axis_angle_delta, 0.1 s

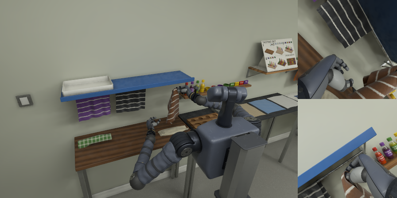R 597 1 1238, 61 78 -14, 78 -55 30, 0, tips 15 40 126, 16 53 126, 6 45 63, -10 43 56, -22 42 51. L 562 168 1020, 48 -88 5, -87 -48 -4, 16, tips 15 -25 124, 15 -69 125, 6 -43 74, -10 -41 66, -22 -39 59. Base. Camera -568 616 1816, 84 -29 -45, -32 -95 -1

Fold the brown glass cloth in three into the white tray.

right position: 0.0 0.0 0.0; thumb: 0.1 1.2 -0.4; index: 0.2 -1.1 -0.4; middle: 0.0 0.0 0.1; ring: 0.0 0.0 0.0; little: 0.1 -0.1 0.1
left position: 0.0 0.0 0.0; gripper: 1.6; thumb: 0.0 0.0 0.0; index: 0.0 0.0 0.0; middle: 0.0 0.0 -0.1; ring: 0.0 0.0 0.0; little: 0.1 0.0 0.0
base: 0.0 0.0 0.0
